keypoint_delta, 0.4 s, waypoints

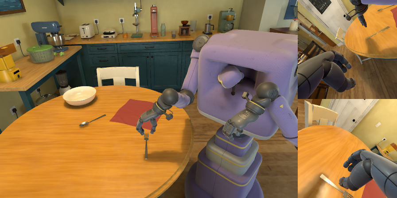R -29 560 686, -4 100 1, -100 -4 0, 28, tips 17 18 106, 26 62 107, 7 62 107. L 317 499 575, 0 100 0, 92 0 40, 27, tips 17 -19 105, 26 -61 106, 7 -61 106. Camera 699, -2 49 87, 100 4 0

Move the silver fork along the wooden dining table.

R497573503495500500504501500t500500500i500500500m500500500 L501568501504500502495500498t500500500i500500500m500500500
